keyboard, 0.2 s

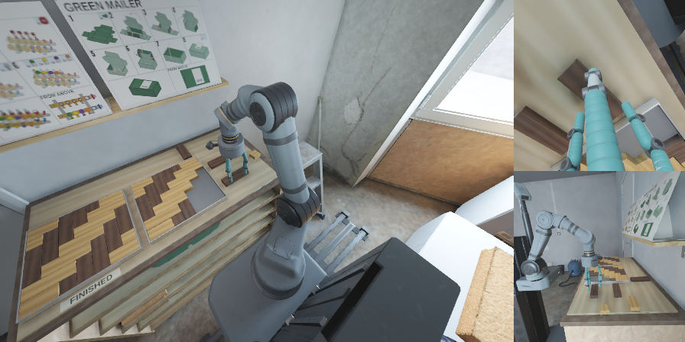R -102 604 523, -1 100 0, 64 1 -77, 77. Base. Camera 659, 0 75 66, 100 0 0

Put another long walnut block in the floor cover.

> d2 f4 w2
